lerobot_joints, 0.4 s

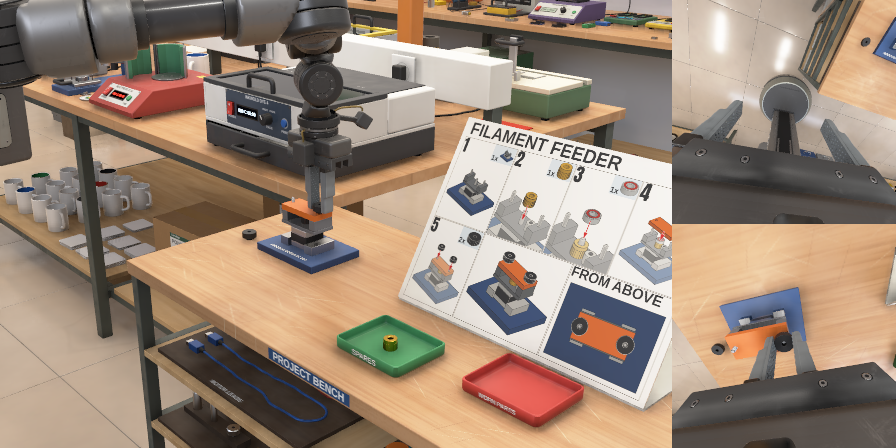R joints 97 34 -113 88 -71 6 148, 566 -303 103, 0 0 -100, -9 -100 0, 24. L joints 127 18 -96 129 -71 31 -156, 373 104 333, 0 0 -100, 0 -100 0, 110. Torso joints 791. Base. Camera -421 -1260 596, 68 64 -36, 68 -73 -1
{"right_j1.pos": 96.5, "right_j2.pos": 34.3, "right_j3.pos": -113.1, "right_j4.pos": 87.9, "right_j5.pos": -71.0, "right_j6.pos": 6.0, "right_j7.pos": 148.4, "right_grip.pos": 21, "left_j1.pos": 127.3, "left_j2.pos": 18.0, "left_j3.pos": -96.0, "left_j4.pos": 128.6, "left_j5.pos": -71.0, "left_j6.pos": 30.9, "left_j7.pos": -155.9, "left_grip.pos": 100, "t1.pos": 790.7, "forward.pos": 0.0, "left.pos": 0.0, "turn_left.pos": 0.0}

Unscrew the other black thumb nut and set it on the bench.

{"right_j1.pos": 100.2, "right_j2.pos": 33.2, "right_j3.pos": -120.1, "right_j4.pos": 89.5, "right_j5.pos": -65.6, "right_j6.pos": 8.5, "right_j7.pos": 102.1, "right_grip.pos": 0, "left_j1.pos": 127.4, "left_j2.pos": 18.1, "left_j3.pos": -96.0, "left_j4.pos": 128.5, "left_j5.pos": -71.0, "left_j6.pos": 31.1, "left_j7.pos": -156.0, "left_grip.pos": 100, "t1.pos": 789.5, "forward.pos": 0.0, "left.pos": 0.0, "turn_left.pos": 0.0}
